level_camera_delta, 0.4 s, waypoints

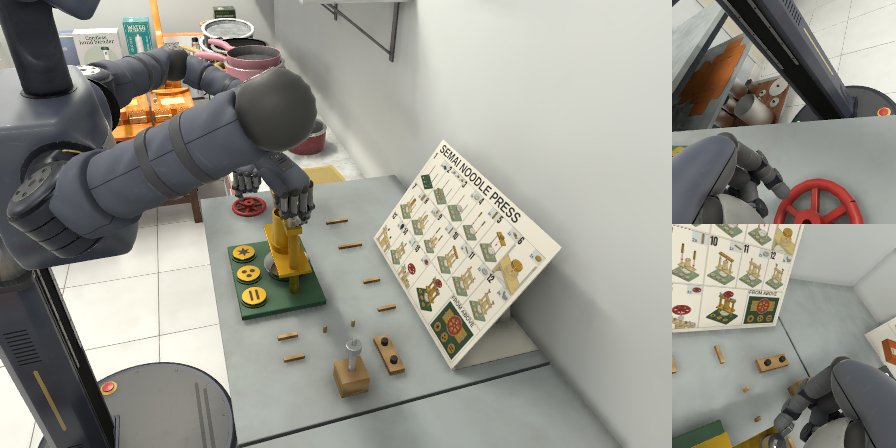R -63 514 756, 0 100 0, 83 0 -56, 10, tips 9 29 123, 17 64 125, 7 44 74, -10 40 66, -21 39 59. L -214 675 1099, -1 100 0, 55 0 84, 23, tips 15 -21 124, 15 -73 125, 6 -43 74, -10 -41 66, -21 -39 60. Base. Camera 726, 2 57 82, 100 -4 0

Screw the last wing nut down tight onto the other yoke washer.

R498499500500476500508t520495501i495506501m500500500r500500500l500500500 L500499500500501499501t500500500i500500500m500500500r500500500l500500499 B500500500
